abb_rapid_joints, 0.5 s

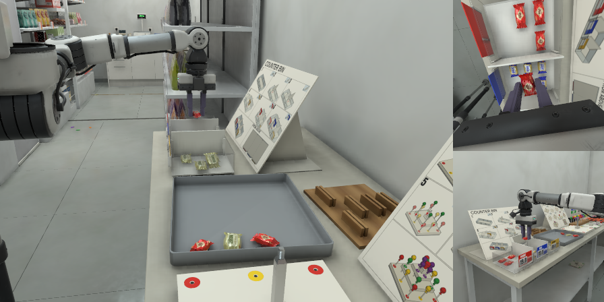R joints -79 99 85 88 81 96 92, 699 314 970, -1 0 -100, 98 -21 -1, 27. Torso joints 614. Base. Camera 274 -707 1247, 44 83 -35, 89 -46 2
MoveAbsJ [-78.8,98.9,84.6,87.7,80.9,96.4,92.1], vmax, fine, tool0;
g_MoveTo 27.2;
Set_torso [613.8];
Set_base [0.0,0.0,0.0];

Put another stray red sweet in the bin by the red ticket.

MoveAbsJ [-75.5,95.8,88.1,73.2,85.4,94.1,109.3], vmax, fine, tool0;
g_MoveTo 24.2;
